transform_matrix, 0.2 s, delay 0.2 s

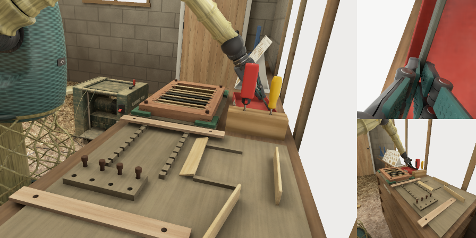R 988 63 79, 60 -5 -80, -79 6 -61, 5. Base. Camera 693 -976 344, -3 93 -36, 100 6 7
matrix: -0.077 -0.793 0.604 0.988 -0.997 0.061 -0.048 0.063 0.001 -0.606 -0.795 0.079; gripper: 0.005
base: 0.000 0.000 0.000

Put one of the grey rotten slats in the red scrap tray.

matrix: -0.076 -0.788 0.611 0.995 -0.997 0.060 -0.046 0.063 0.000 -0.613 -0.790 0.049; gripper: 0.000
